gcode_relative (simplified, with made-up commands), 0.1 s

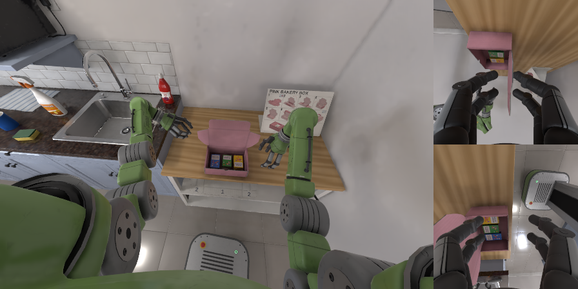R 512 -152 1011, -5 24 -97, -100 -9 3, 77, tips 18 -46 147, 18 48 147, -18 48 147, -18 -48 147. L 608 261 1012, 5 -80 -59, 100 8 -2, 26, tips 18 21 147, 18 -21 147, -18 -21 147, -18 21 147. Base. Camera 107 15 1600, 60 10 -80, 17 -99 0

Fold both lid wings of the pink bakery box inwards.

T1 G91 G1 X20.5 Y-12.9 Z0.3 A0.0 B0.0 C0.0 S65.1
T1 M100 (index) 0.0 -3.7 0.0
T1 M100 (middle) 0.0 -3.7 0.0
T1 M100 (ring) 0.0 3.7 0.0
T2 G91 G1 X6.7 Y-5.9 Z-9.5
